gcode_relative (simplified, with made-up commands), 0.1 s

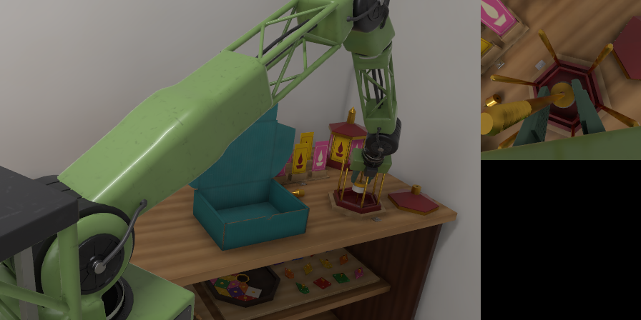R 1072 -144 83, 48 25 -84, 46 -89 0, 34. Base. Camera -297 -432 681, 82 43 -39, 50 -86 9

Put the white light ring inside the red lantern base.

G91 G1 X-0.3 Y-0.1 Z-0.9 A0.0 B0.0 C0.0 S24.4
